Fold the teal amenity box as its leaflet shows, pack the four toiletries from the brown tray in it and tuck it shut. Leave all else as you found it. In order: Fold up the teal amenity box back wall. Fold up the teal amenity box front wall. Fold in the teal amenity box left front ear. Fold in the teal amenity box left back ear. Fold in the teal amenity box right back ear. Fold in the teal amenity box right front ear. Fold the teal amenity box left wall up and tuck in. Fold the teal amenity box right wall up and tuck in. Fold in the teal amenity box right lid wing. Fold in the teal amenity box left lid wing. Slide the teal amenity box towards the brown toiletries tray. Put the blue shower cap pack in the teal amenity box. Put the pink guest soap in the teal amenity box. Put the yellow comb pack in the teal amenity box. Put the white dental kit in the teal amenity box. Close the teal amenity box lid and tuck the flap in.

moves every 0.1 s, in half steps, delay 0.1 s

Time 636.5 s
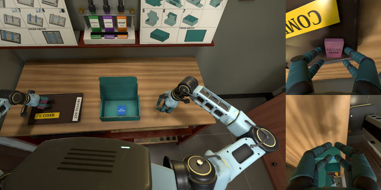C562 R535683335466594498497497400006t518489631i519511631m481511631r481489631e606630280 L366709350507593537402500521052t519534631i519466631m481467631r481534631e360628259

hold
Lt500495500i500505500m500505500r500495500
hold
Lm500505500r500495500
Lt500495500m500505500r500495500
Lt500495500i500505500
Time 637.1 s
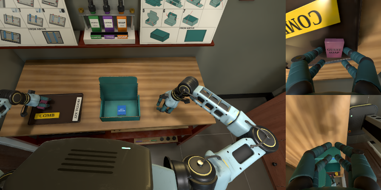C562 R535683335466594498497497400006t518489631i519511631m481511631r481489631e606630280 L366709350507593537402500521047t519531631i519468631m481471631r481530631e360628259

hold
hold
Li500504500
Li500504500
Lt500494499i500509499m500509498r500491498
Lt500483495i500525492m500526491r500474491
